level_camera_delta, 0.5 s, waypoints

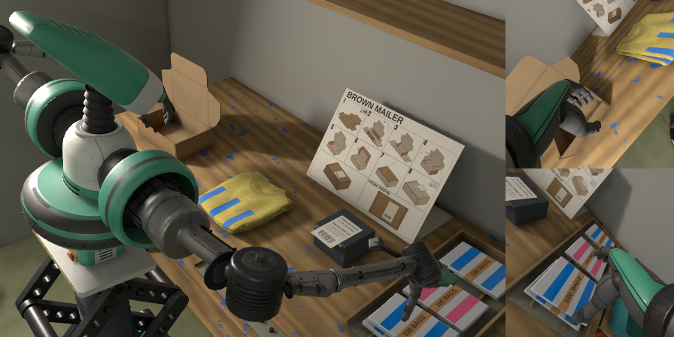R 366 939 843, -1 100 0, 64 0 77, 96, tips 15 -24 117, 21 117 117, 4 119 118, -13 118 114, -27 113 96. L -299 901 1532, 0 100 -2, -95 -1 -30, 45, tips 15 -17 125, 21 -77 125, 4 -77 125, -13 -78 122, -27 -80 109. Base. Camera 1060, 0 58 82, 100 0 0

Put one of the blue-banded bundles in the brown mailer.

R496535495500509500500t500500500i500500501m500500500r500499501l499502499 L500500500500500500501t500500500r500500500l500500500 B500500500
